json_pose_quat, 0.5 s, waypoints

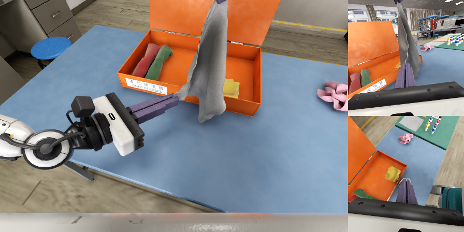R 455 -77 363, 3 -47 -88, -100 -6 0, 2. L 406 4 152, 59 -78 -20, -80 -60 -1, 2. Base. Head 0 55. Camera 142 0 460, 57 0 -82, 0 -100 0
{"right": {"position": [0.455, -0.077, 0.363], "rotation": [0.168, 0.705, -0.666, 0.177], "gripper": 0.002}, "left": {"position": [0.406, 0.004, 0.152], "rotation": [0.278, 0.693, -0.348, 0.567], "gripper": 0.002}, "base": [0.000, 0.000, 0.000], "head": [-0.001, 0.959]}

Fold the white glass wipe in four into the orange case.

{"right": {"position": [0.459, -0.063, 0.355], "rotation": [0.122, 0.729, -0.661, 0.130], "gripper": 0.000}, "left": {"position": [0.410, 0.055, 0.164], "rotation": [0.278, 0.715, -0.430, 0.476], "gripper": 0.000}}
